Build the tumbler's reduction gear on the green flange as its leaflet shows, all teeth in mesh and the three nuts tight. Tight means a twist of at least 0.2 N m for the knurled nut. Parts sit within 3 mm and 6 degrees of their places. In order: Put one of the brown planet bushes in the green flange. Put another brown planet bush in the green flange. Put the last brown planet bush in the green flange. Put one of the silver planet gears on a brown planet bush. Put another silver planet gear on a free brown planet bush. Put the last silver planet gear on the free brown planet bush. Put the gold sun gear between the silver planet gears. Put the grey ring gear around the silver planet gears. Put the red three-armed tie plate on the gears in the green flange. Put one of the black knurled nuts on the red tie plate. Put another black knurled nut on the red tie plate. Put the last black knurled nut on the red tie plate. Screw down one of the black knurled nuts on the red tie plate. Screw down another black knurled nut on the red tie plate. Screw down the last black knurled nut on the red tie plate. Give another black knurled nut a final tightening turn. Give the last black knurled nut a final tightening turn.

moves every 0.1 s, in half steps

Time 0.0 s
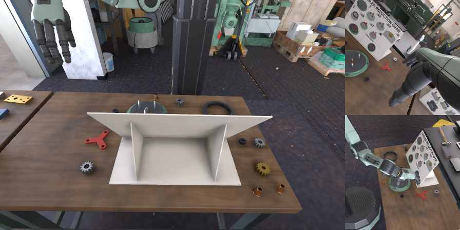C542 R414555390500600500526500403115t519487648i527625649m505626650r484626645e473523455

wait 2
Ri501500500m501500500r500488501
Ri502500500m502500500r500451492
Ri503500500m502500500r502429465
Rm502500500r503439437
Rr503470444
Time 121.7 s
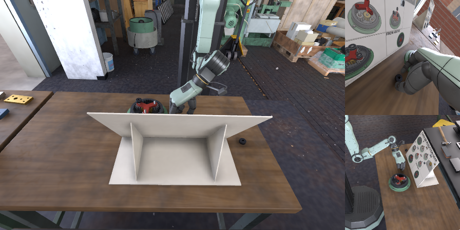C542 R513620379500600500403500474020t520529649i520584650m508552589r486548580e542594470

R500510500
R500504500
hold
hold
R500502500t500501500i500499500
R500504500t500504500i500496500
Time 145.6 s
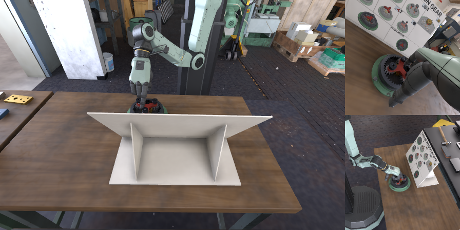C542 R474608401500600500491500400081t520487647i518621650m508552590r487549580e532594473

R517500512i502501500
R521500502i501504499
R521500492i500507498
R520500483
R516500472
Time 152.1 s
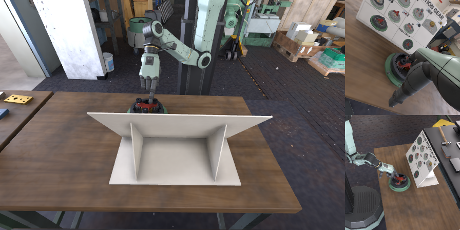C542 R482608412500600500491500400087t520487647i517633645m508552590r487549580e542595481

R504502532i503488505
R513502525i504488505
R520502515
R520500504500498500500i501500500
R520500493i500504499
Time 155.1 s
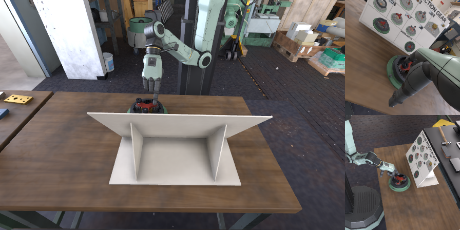C542 R484608409500600499493499400087t520487647i522634645m508552590r487549580e543595481

R479502528i494497500
R489502530i496493502
R502502531i499491504
R511504526i502492503
R517502516i503495502
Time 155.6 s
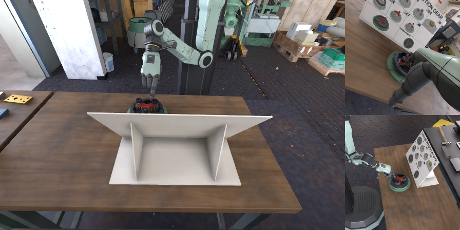C542 R483608416500600499491499400083t520487647i515626647m508552590r487549580e545595482

R521500507i503497501
R524502495i504498502
R525502482i505500501
R520500474i503503500
R511500470i503507498
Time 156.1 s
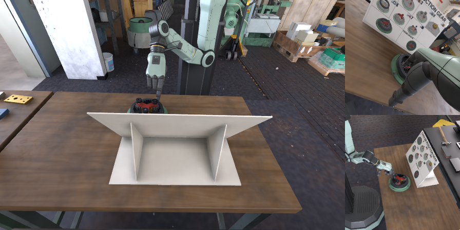C542 R489608413500600500491500400078t520487647i520615651m508552590r487549580e548595484

R497502466i502512497
R485502470i500514495
R476498485i498512495
R472498499i498509496
R479498504i497507497
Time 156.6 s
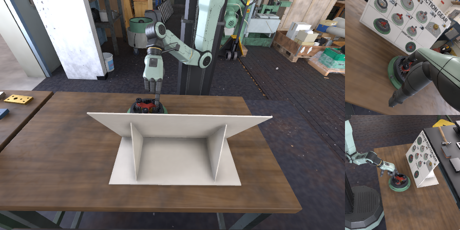C542 R486608408501600500493500400085t520487647i525629647m508552590r487549580e543595481

Ri494503498
Ri493500499
Ri495498500
Ri495496501
Ri496495501
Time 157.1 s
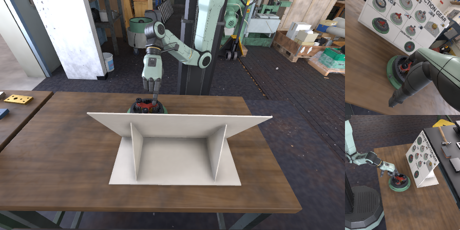C542 R485608408500600500492500400086t520487647i520631646m508552590r487549580e543595481

Ri496494502
Ri498493502
Ri499492503
R497502507i499491503
R492502514i500490503
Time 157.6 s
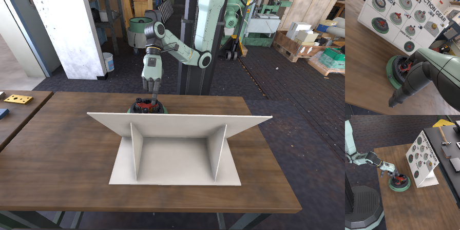C542 R485608409500600499492500400086t520487647i518631646m508552590r487549580e543595481

R486500522i500489504
R486500529i501486505
R490502533i502484506
R502502531i504484506
R511502526i505488504
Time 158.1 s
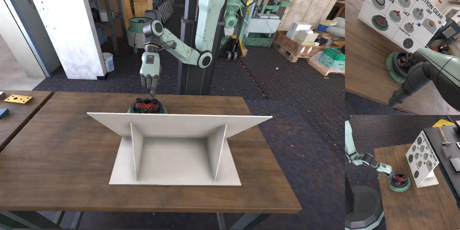C542 R483608415501600499491499400079t520487647i519617651m508552590r487549580e544595482

R515500515i503499501
R517500507i500507498
R519500495i500510497
R522500485i499507498
R519500476
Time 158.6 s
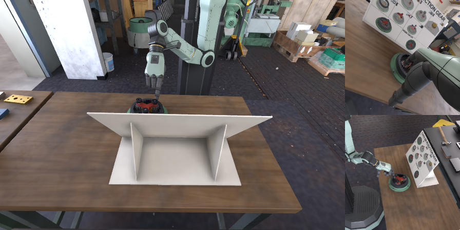C542 R488608415500600500491500400079t520487647i519618650m508552590r487549580e548595484

R513500469i501507498
R500502465i501512497
R488502467i500516495
R476500481i497515495
R470500498i497509496
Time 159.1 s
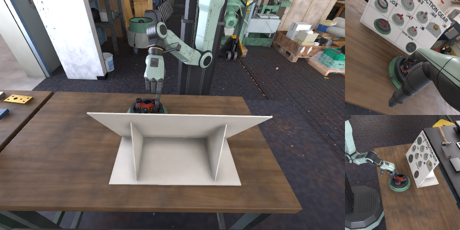C542 R487608408501600500493500400085t520487647i522630647m508552590r487549580e544595482

R473498512i496505497
R478498521i497499500
R485500524i497495502
R493502525i499492503
R500502526i500489504
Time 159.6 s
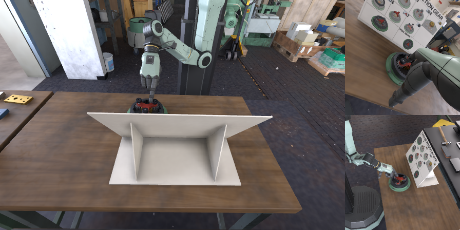C542 R482608414500600499491499400088t520487647i517635644m508552590r487549580e543595481

R507502525i502487505
R516504518i503487505
R522504509i504488505
R528504497i506489504
R525502482i504496502
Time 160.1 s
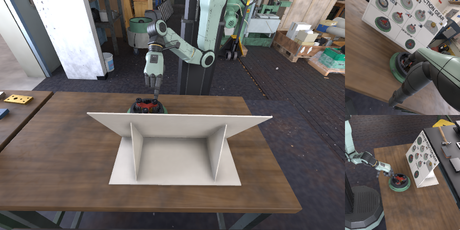C542 R487608416500600499491500400080t520487647i520619650m508552590r487549580e548595484

R518500473i500503499
R510500472i499507498
R505500478i499513497
Ri500517496
Ri500519494
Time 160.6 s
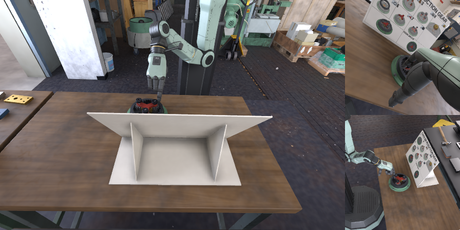C542 R490608412500600500492500400076t520487647i520612652m508552590r487549580e547595484

Ri500522493
Ri499523491
R501496494i497516493
R508490497
R512480498i498506497
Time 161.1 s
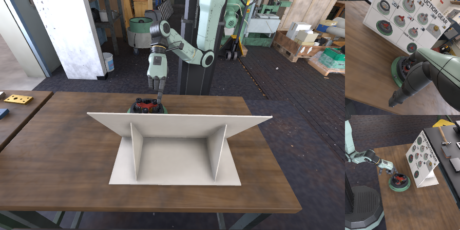C542 R491607411501600500492500400087t520487647i519633645m508552590r487549580e547595484

R509472499i500496502
R504474500i501493503
R500488500i501493503
hold
hold
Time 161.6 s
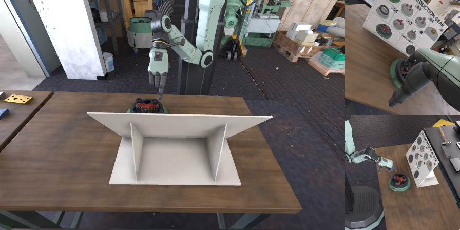C542 R491603411500600500491500400083t520487647i520625648m508552590r487549580e545595483

hold
R485498496
R465496491
R446496488
R435498483
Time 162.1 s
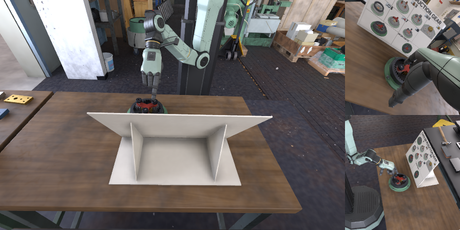C542 R483602409501600500492500400083t520487647i520625648m508552590r487549580e540595479

R429500483
R431504484
R443512486
R456518490
R476524494
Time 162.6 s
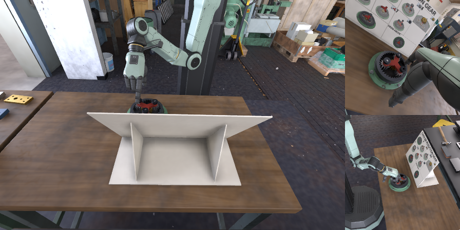C542 R467605405501600500492500400083t520487647i520625648m508552590r487549580e527593472

R494526498
R502516501501500503500
hold
R500500500
hold
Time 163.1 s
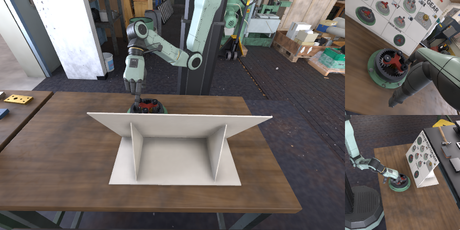C542 R467608405500600500492500400083t520487647i520625648m508552590r487549580e528594473

R500500504
R494500524
R490502544498500499500
R490502544
R494502539i500491504
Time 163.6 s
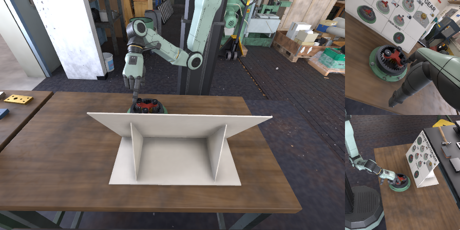C542 R464608412500600499491499400087t520487647i517634644m508552590r487549580e529594474

R504502532i502487505
R513502525i504487505
R520500515502498501500i504492503
R520500504i502499501
R521500492i500504499
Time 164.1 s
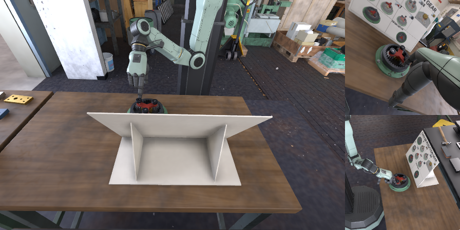C542 R468608416500600499491499400081t520487647i521621650m508552590r487549580e533594477

R520500483
R517500475i499504499
R512500468i500507498
R502502466i501512496
R487502469i500517495
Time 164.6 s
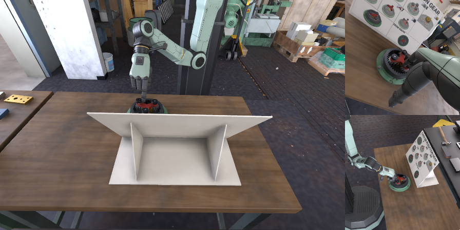C542 R472608410500600500492500400080t520487647i523619651m508552590r487549580e534594476

R476502481i497515494
R468500497i496513495
R470498513
R475498524i495501499
R482500527i495495501
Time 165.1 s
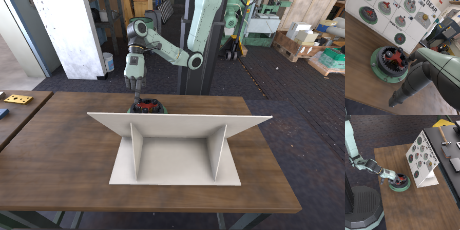C542 R465608411500600499492499400089t520487647i520638643m508552590r487549580e530594474

R490502528i496490504
R501502529i499488505
R511502526i502489505
R517502516i503491504
R522500505i503494503
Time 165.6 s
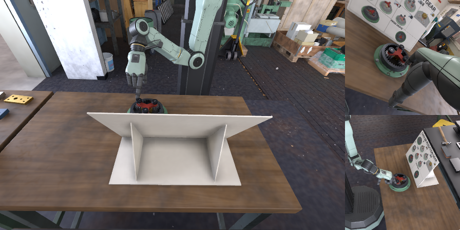C542 R467608417500600499491499400082t520487647i517623649m508552590r487549580e532594477

R523500492i503498501
R522500483i502502500
R517500477i501504499
R509500469i501508498
R500500465i501512496
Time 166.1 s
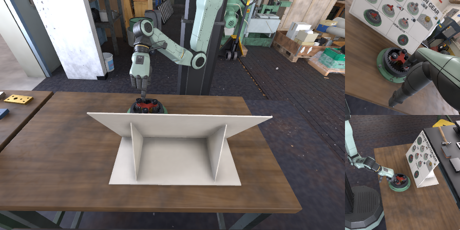C542 R472608412500600500492500400077t520487647i522614652m508552590r487549580e535595477

R487502469i500516495
R475500483i498515495
R468498499i497513495
R469498513i496508496
R475500522i495500499
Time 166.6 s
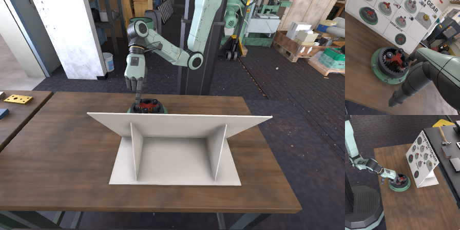C542 R466608410500600500492500400089t520487647i522638643m508552590r487549580e530594474

R485500526i495494502
R491500527i496490504
R500500526i499486506
R509502525i501485506
R518502519i503485506
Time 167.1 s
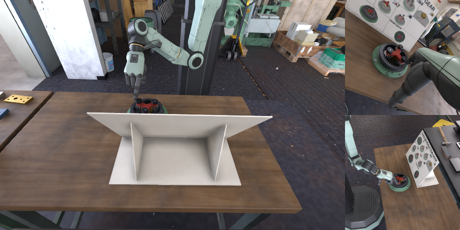C542 R466608416500600499491499400083t520487647i516626647m508552590r487549580e531594476

R523502508i504490504
R522500494i503498501
R520500483i502503499
R517500475i501505499
R511500470i500508498
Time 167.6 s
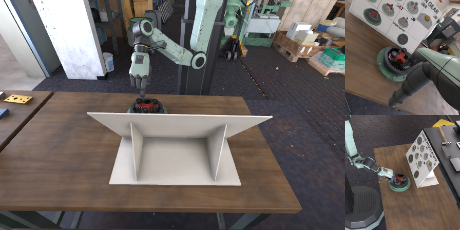C542 R471608413500600500491500400077t520487647i520614651m508552590r487549580e535595477

R499500467i500513497
R485500470i499515495
R475500483i497513495
R470498498i496509496
R478498506
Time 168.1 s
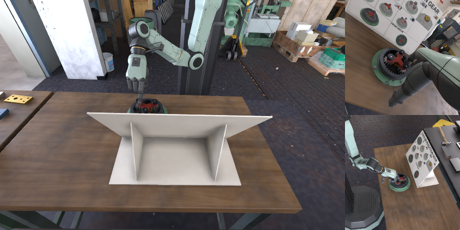C542 R468608408500600500493500400086t520487647i522632646m508552590r487549580e531594474

Ri495501499
Ri495498500
Ri496496501
R496500505i498494502
R489500511i499492503
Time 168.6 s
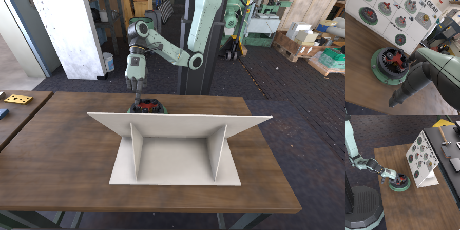C542 R467608409500600500492500400087t520487647i518633645m508552590r487549580e530594474

R483500519i499490504
R486500527i500488504
R491502531i501486505
R503502529i503485505
R511502524i504489504
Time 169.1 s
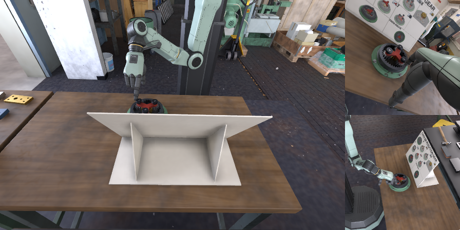C542 R465608415500600499491499400080t520487647i518620649m508552590r487549580e530594476

R515500515i503498501
R519500506i501505499
R520500493i501507498
R520500483i500505499
R517500475
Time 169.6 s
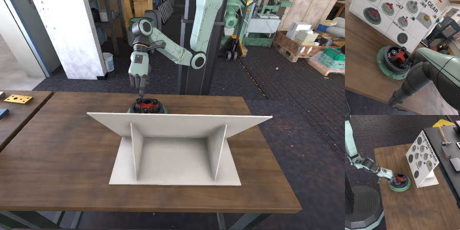C542 R470608415500600500491500400079t520487647i519617650m508552590r487549580e535595477

R512500468i501508498
R500500465i501512496
R486502468i500517495
R476502481i497516494
R470500500i497512495
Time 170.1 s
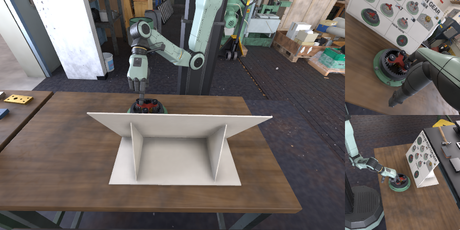C542 R469609408500600500493500400085t520487647i523630647m508552590r487549580e532594475

R470498513i496506497
R475498522i495501499
R485500526i495496501
R492502529i496492503
R499502528i499489505
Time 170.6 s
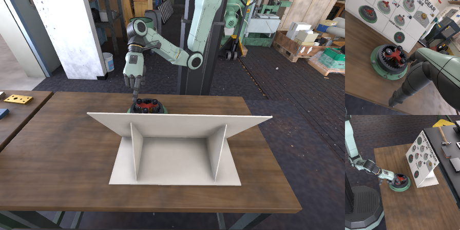C542 R465608414500600499491499400089t520487647i516636643m508552590r487549580e530594475

R507502525i501486506
R517502516i503486506
R523502508i504490504
R526502496i505493503
R522500483i502502500
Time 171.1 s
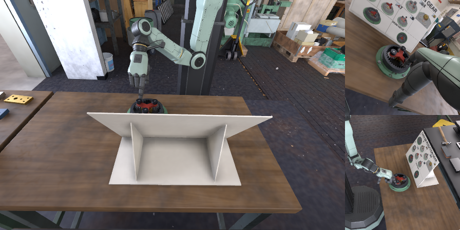C542 R470608416500600500491500400080t520487647i520620650m508552590r487549580e534595477

R515500474i501505499
R509500469i500507498
R499502467i500512496
R487502469i499517495
R476502479i498522493
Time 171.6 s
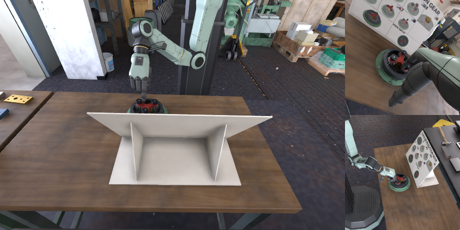C542 R471608410501600500493500400074t520487647i524608653m508552590r487549580e533594476

R468502493i496526491
R464502504i494531489
R463502510i490531488
R464500513i487530487
R468498514i484527486
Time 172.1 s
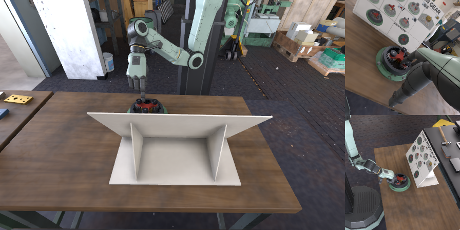C542 R468609414502600500497501400083t520487647i532625649m508552590r487549580e530594475

R474496515i480523487
R481494514i478518488
R490492509i476513490
R498490504i475508492
R503490493i476504494
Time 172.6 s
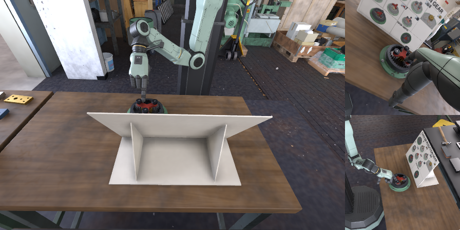C542 R470610417501600502498502400089t520487647i525637644m508552590r487549580e532594476

R505490483i478500495
R500492474i481500496
R496492468i484501496
R491496476i487504495
R486498487i489509494
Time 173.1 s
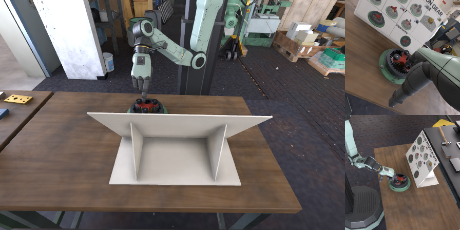C542 R473608412501600501495501400081t520487647i515620649m508552590r487549580e534594476

Ri490512493
Ri491514492
Ri492515492
R490496493i492516491
R499490493i493517491
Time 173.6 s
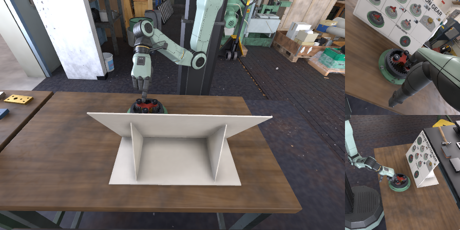C542 R474608412501600501494501400080t520487647i515620649m508552590r487549580e534595476

R501480492i494518491
R501468494i495517491
R502472501i501502499
Ri504494503
Ri505493504
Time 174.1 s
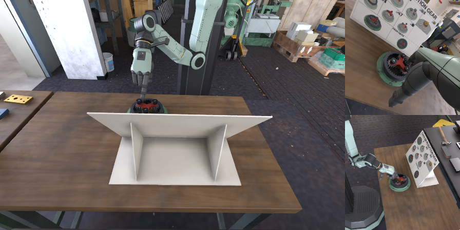C542 R474603411500600500492500400084t520487647i517626647m508552590r487549580e533594476

R500500500i504497502
Ri502500500
hold
Ri503500500m499501510
Ri507501501m498514538
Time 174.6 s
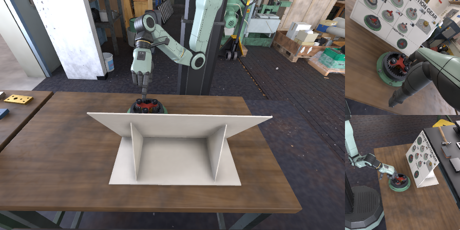C542 R474603411500600500491500400083t520487647i521625648m507552595r487549580e533594476

Ri508501501m499539554
Ri508500501m501563547
Rm502555523
Rm502537505
Rm501517500
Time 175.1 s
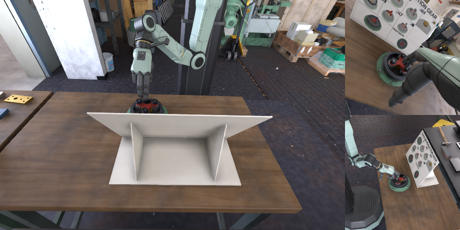C542 R474603411500600500491500400115t520487647i530625649m508621650r487549580e533594476

hold
R496500490t500503501i500497501m500493500
R487500470500496500500t500506501i500494501m500488500
R478502454500492500500t500509501i500491501m500489500
R474504443500492500500t500511501i500490500m500491500
